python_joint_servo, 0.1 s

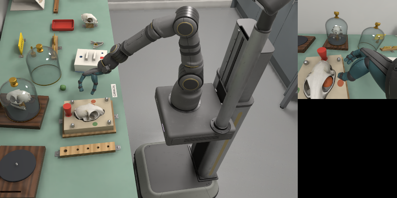R joints 16 7 -3 129 85 19 -50, 491 -47 102, 26 53 -81, 84 -54 -9, 39, tips 13 14 105, 20 65 106, 6 65 106. Torso joints 498. Base. Camera 455 855 1079, -17 -64 -75, -98 17 8
arm.servo_j([0.278, 0.116, -0.053, 2.256, 1.488, 0.336, -0.866])
arm.gripper.move(0.039)
arm.move_thumb(0.013, 0.014, 0.105)
arm.move_index(0.020, 0.065, 0.106)
arm.move_middle(0.006, 0.065, 0.106)
torso.move(0.498)
base.move(0.000, 0.000, 0.000)

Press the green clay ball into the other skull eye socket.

arm.servo_j([0.304, 0.242, -0.087, 2.071, 1.267, 0.465, -0.961])
arm.gripper.move(0.040)
arm.move_thumb(0.013, 0.013, 0.105)
arm.move_middle(0.006, 0.066, 0.106)
